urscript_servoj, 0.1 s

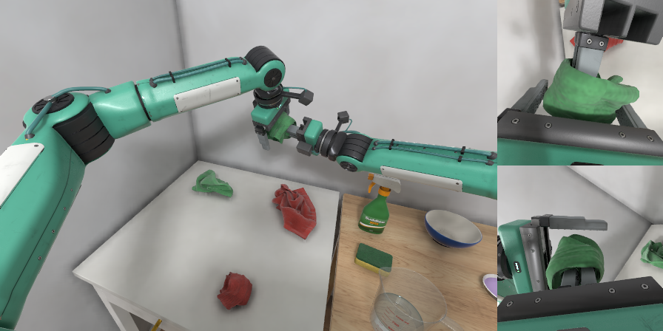R joints 101 26 -109 83 65 21 86, 751 63 1149, 40 91 7, 61 -21 -76, 4. L joints 105 22 -89 76 84 -78 -60, 761 71 1128, 45 -13 -88, -80 39 -47, 100. Torso joints 590. Base. Head 12 32. Camera 144 19 1403, 83 18 -53, 21 -98 0
servoj([1.7656, 0.4515, -1.9052, 1.4454, 1.1379, 0.3604, 1.4934]) # right
rq_move(245) # right
servoj([1.8282, 0.3898, -1.5449, 1.3280, 1.4604, -1.3615, -1.0393]) # left
rq_move(24) # left
set_torso([0.590])
set_base([0.000, 0.000, 0.0000])
set_head([0.2100, 0.5587])

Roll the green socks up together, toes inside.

servoj([1.7658, 0.4514, -1.9052, 1.4455, 1.1384, 0.3604, 1.4945]) # right
rq_move(244) # right
servoj([1.8263, 0.3878, -1.5450, 1.3231, 1.4601, -1.3606, -1.0423]) # left
rq_move(116) # left
set_base([0.000, 0.000, -0.0002])
